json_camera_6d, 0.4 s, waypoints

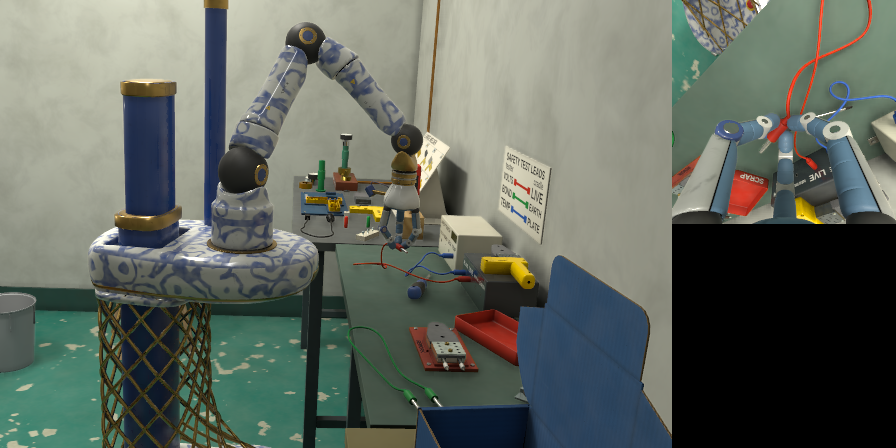R 151 47 1700, -6 96 26, 90 -6 42, 12, tips 0 -14 146, 10 7 145, -11 9 145. Base. Camera 573, 5 -97 -25
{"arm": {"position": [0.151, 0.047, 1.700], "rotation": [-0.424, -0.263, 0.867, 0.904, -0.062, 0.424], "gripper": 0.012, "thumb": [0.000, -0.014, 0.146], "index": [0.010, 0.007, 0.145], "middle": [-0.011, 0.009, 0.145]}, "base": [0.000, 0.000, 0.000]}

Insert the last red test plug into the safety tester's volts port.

{"arm": {"position": [0.176, -0.016, 1.786], "rotation": [-0.752, -0.217, 0.622, 0.656, -0.150, 0.740], "gripper": 0.000, "thumb": [0.000, -0.002, 0.140], "index": [0.000, -0.001, 0.138], "middle": [-0.001, 0.001, 0.138]}, "base": [0.000, 0.000, 0.000]}
